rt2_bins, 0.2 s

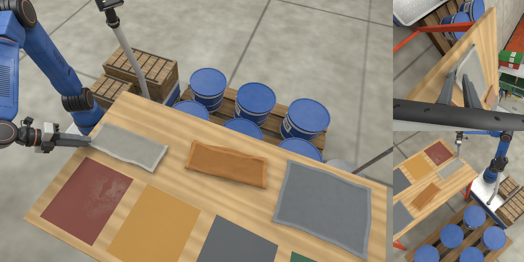R 560 337 862, -53 52 -67, -48 47 74, 20. Camera 801 931 1711, -48 -20 -86, -40 92 1

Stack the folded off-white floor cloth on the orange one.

0 129 127 132 128 128 128 214
